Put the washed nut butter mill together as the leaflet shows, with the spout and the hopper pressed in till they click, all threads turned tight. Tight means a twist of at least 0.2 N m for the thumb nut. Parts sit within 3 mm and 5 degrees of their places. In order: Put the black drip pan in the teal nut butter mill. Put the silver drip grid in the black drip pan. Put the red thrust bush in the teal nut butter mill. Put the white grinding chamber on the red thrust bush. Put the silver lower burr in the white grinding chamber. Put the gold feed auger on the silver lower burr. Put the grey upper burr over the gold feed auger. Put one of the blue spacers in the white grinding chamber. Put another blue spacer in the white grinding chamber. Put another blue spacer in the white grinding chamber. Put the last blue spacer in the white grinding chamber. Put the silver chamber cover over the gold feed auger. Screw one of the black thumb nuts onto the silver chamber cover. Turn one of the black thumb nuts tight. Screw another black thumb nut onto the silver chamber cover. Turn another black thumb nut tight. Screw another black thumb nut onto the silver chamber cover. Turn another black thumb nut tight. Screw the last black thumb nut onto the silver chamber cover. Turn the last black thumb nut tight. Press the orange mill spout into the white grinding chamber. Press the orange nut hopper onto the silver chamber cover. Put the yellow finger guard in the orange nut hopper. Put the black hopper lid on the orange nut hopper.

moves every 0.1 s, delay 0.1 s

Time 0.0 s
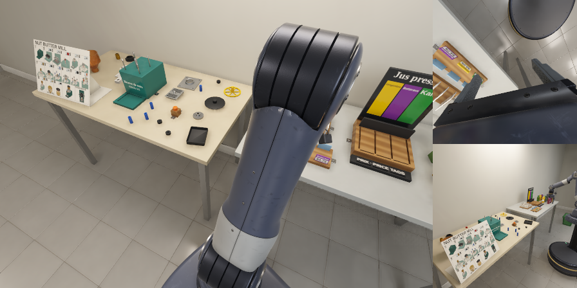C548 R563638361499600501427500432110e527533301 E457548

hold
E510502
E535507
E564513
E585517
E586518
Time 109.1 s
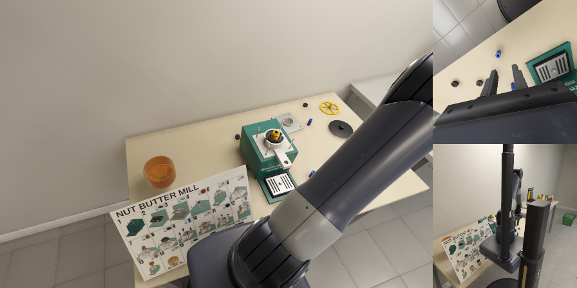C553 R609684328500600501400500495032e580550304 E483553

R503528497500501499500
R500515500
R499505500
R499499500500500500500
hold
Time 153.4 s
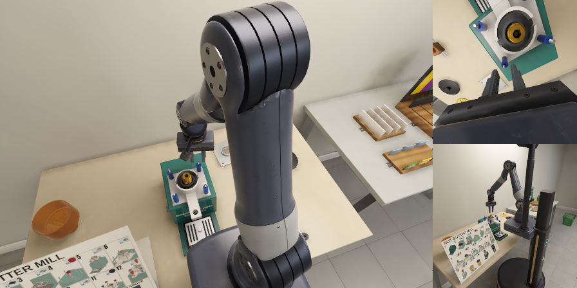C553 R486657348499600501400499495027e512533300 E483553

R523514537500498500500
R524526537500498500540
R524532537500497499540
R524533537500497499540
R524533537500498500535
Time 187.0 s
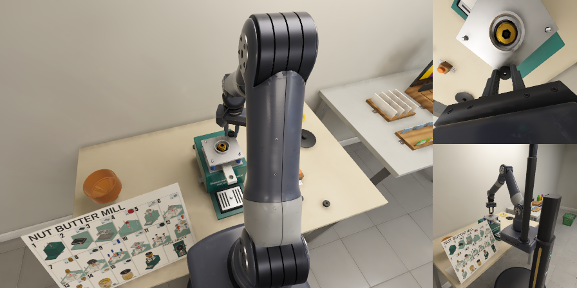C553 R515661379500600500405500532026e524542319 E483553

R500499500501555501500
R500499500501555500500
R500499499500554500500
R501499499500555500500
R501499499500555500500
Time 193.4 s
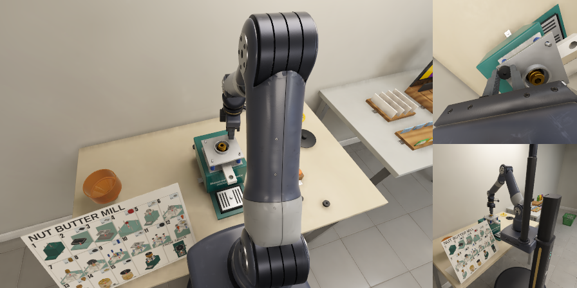C553 R515661379499600500488500401025e524542319 E483553

R500499499500555500500
R500499499500556500500
R500499499500555500500
R500499499500556500500
R500499499500556500500
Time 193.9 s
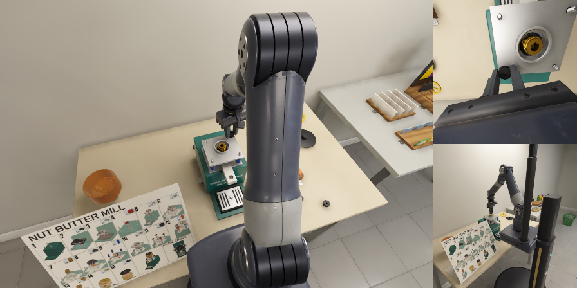C553 R515661379500600500408500460025e524542319 E483553

R500499499500556500500
R500499499500555500500
R500499499500555500500
R500499499501556500500
R500499499501555500500
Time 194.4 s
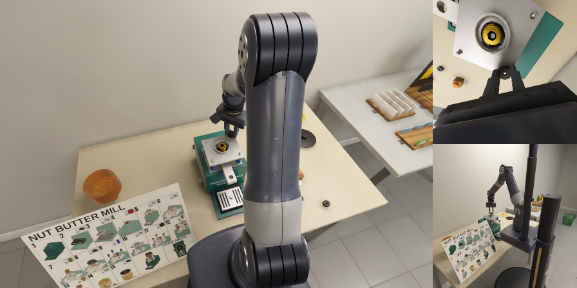C553 R515661379499600500420500560025e524542320 E483553

R500499499500555500500
R500499499500555501500
R500499499500556501500
R500499499500555500500
R500499499500555500500
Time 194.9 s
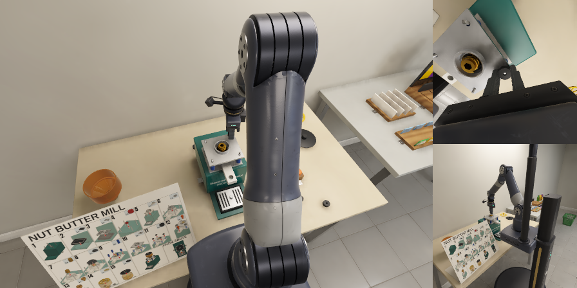C553 R515661379499600500512500599025e524542319 E483553

R500499499500555500500
R500499499500554500500
R500499499500552500500
R500499499500532500500
R500499499500512500500
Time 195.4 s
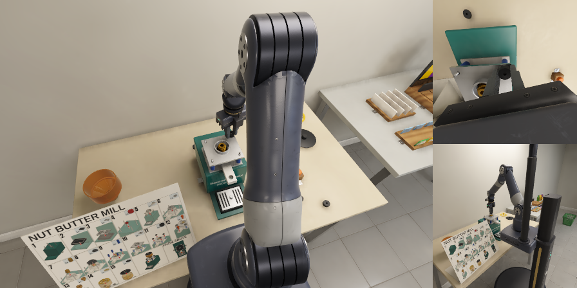C553 R515661379499600500590500543025e524542319 E483553

hold
hold
R500499499500477500510
R500499499500453500509
R500499499500446500500
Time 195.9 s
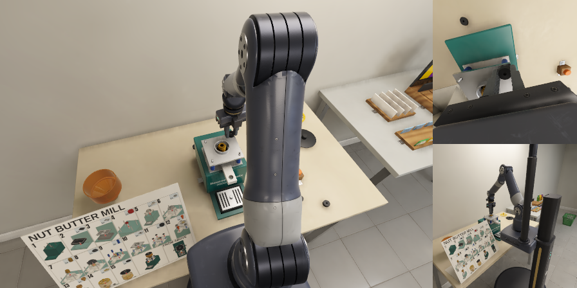C553 R515661379499600500589501546026e524542320 E483553

R501499499500444500500
R501500499500445500500
R501500499500445500500
R500500499500444500500
R500499499500444500500
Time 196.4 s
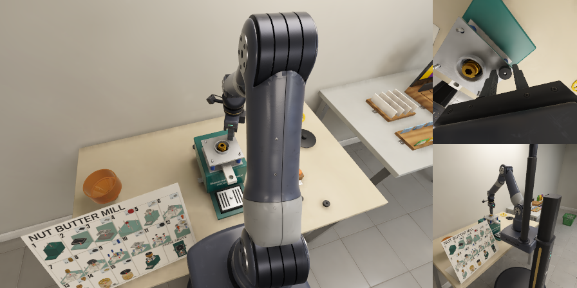C553 R515661379499600500507500600034e524542319 E483553

R501499500500444500500
R501499500500444500500
R501500499500445500500
R500500499500445500500
R500499499500444500500
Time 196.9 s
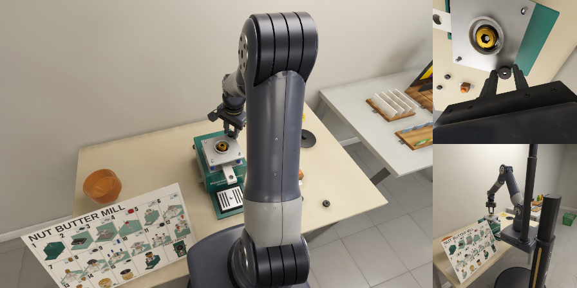C553 R515661379499600500417499555034e524542319 E483553

R500499499500445500500
R501499499500445500500
R501500500500445500500
R501500500500444500500
R500500499500444500500
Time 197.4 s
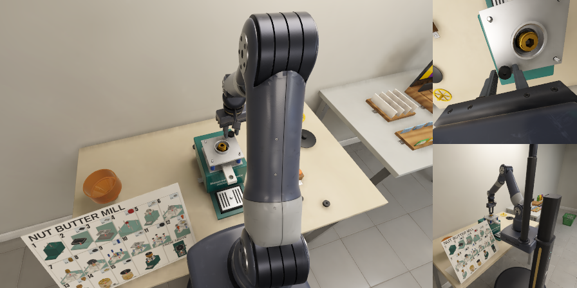C553 R515661379499600500410499456034e524542319 E483553

R500499499500445500500
R500499499500446500500
R501499500500444500500
R501499499500444500500
R500500499500444500500
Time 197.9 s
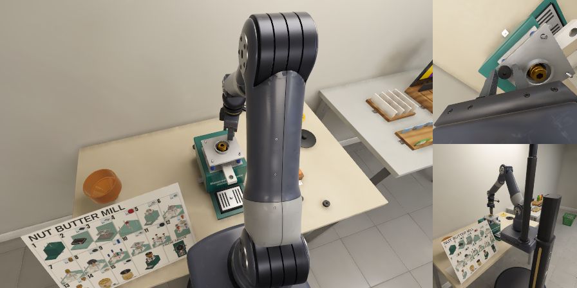C553 R515661379499600500493500400034e524542320 E483553

R500500499501445500500
R500500500501444500500
R501499499500444500500
R501499499500444500500
R501499500500449500500
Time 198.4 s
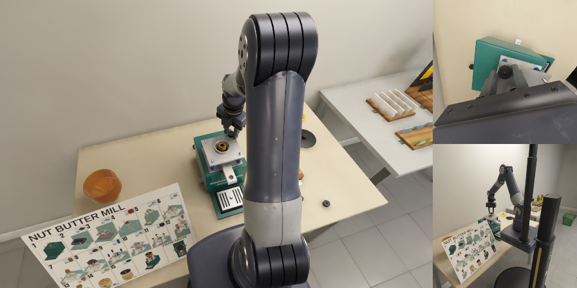C553 R515661379499600500583501444034e524542319 E483553

R500499500500468500500
R500500499
hold
R501499499500500500488
hold
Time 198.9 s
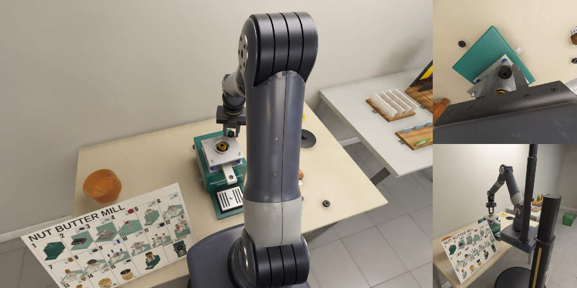C553 R515661379499600500600501490034e524542320 E483553

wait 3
R500500500500500500494
hold
hold
R500500500500524500500
R500500500500547500500
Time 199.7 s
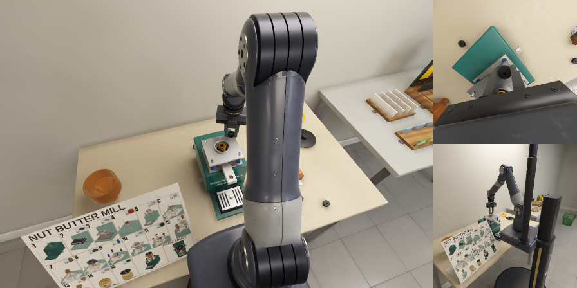C553 R515661379499600500599501487026e524542320 E483553

R500500500500555500500
R500500500500555500500
R500500499500556500500
R501500499500556500500
R501500499500556500500
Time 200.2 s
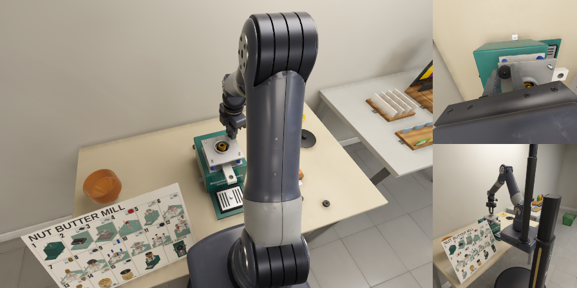C553 R515661379499600500539501408026e524542320 E483553

R501500499500555500500
R501500499500554500500
R501500499500555500500
R500500499500556500500
R500500499500556500500
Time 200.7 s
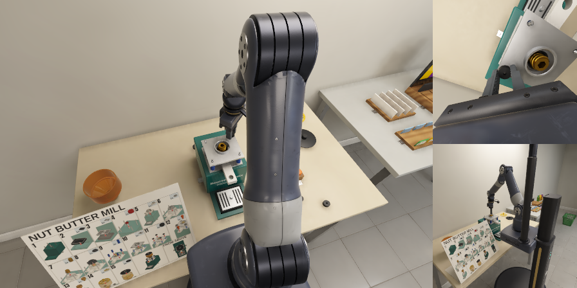C553 R515661379499600500440500420026e524542319 E483553

R500500499500555500500
R500500499500556500500
R500500499500556500500
R500500499500556500500
R500500499500555500500
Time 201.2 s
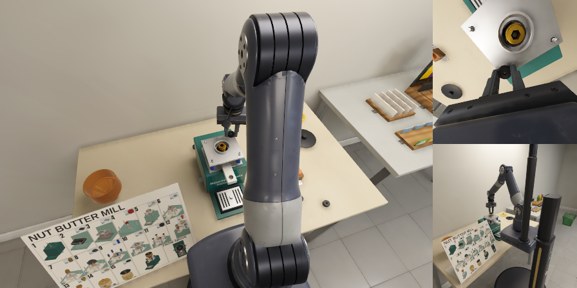C553 R515661379499600500401499512026e524542320 E483553

R500500499500554500500
R500500499500556500500
R500500499500556500500
R500500499500556500500
R500500499500555500500
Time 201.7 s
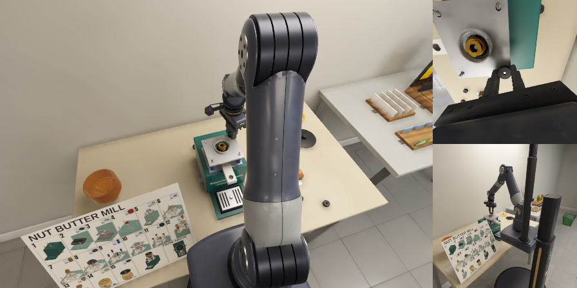C553 R515661379499600500460499592026e524542320 E483553

R500500499500556500500
R500500499500556500500
R499500499500555500500
R499500499500556501500
R500500499500554501500
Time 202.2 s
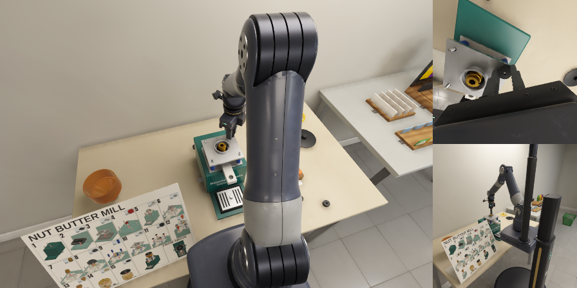C553 R515661379500600500559500580026e524542320 E483553

R500500499500551500500
R500500499500533500500
R500500500500512500500
hold
hold
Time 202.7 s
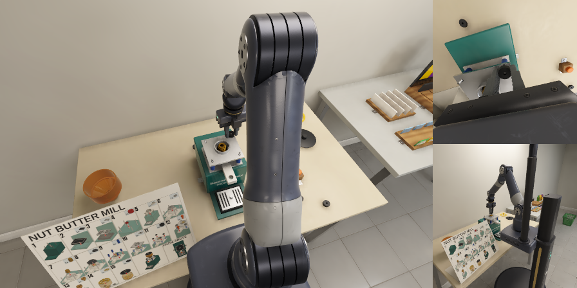C553 R515661379499600500594501533026e524542320 E483553

R500500500500476500510
R500500500500453500508
R500500499500444500500
R500499499500445500500
R501499499500446500500
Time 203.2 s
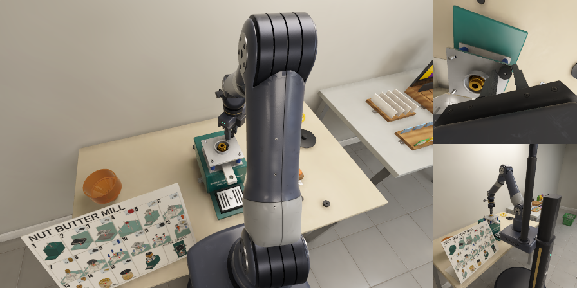C553 R515661379499600500555500584034e524542320 E483553

R501499500500444500500
R501499500500444500500
R500500499500444500500
R500500499500445501500
R500499499500444500500
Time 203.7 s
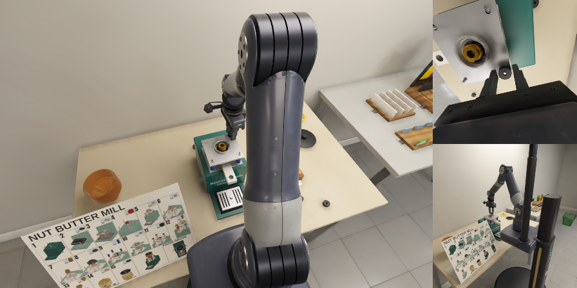C553 R515661379499600500455499589034e524542320 E483553

R501499499500445500500
R500500499500444500500
R501500500500445500500
R501499500500445500500
R501499499500444500500
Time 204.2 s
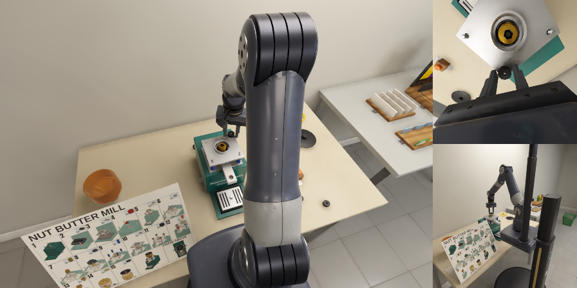C553 R515661379499600500400499506034e524542320 E483553

R500500499500445500500
R500500499500445500500
R500499499500445500500
R501499499500445500500
R501500500500445500500
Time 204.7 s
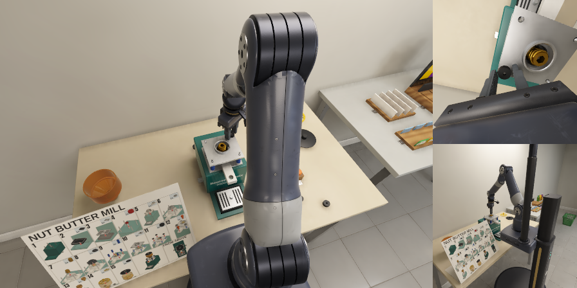C553 R515661379499600500444500417034e524542320 E483553

R501500500500444500500
R500499499500444500500
R500499499500444500500
R500499499501445500500
R501500499501444500500
